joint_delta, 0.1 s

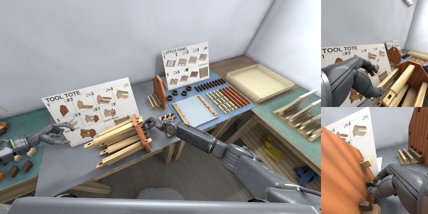R joints 34 18 -69 78 66 -20 40, 474 109 49, -25 78 -57, 96 27 -5, 0, tips 14 31 104, 14 49 105, 6 38 53, -9 36 47, -18 35 43. L joints 85 116 -116 116 -15 32 131, 333 383 225, 14 -74 -66, -99 -5 -15, 39, tips 13 -13 104, 20 -65 106, 5 -65 105, -8 -34 55, -18 -33 50. Torso joints 856. Base. Camera 129 3 670, 63 1 -78, 2 -100 0

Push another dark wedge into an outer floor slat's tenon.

R499499501501496499502506t499494500i499505500m500499504r500499503l500499503 L500501500500500501499500t500500500i500500500r500500500l500500500 B500500500
